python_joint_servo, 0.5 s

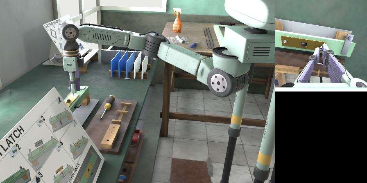R joints 52 99 -80 69 95 -102 -158, 817 -184 929, 0 0 -100, -6 -100 0, 8. Torso joints 618. Base. Camera 599 956 1419, -4 -91 -41, -100 4 1
arm.servo_j([0.908, 1.724, -1.404, 1.200, 1.656, -1.780, -2.765])
arm.gripper.move(0.008)
torso.move(0.618)
base.move(0.000, 0.000, 0.000)

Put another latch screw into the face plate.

arm.servo_j([0.914, 1.711, -1.394, 1.214, 1.641, -1.784, -2.924])
arm.gripper.move(0.000)
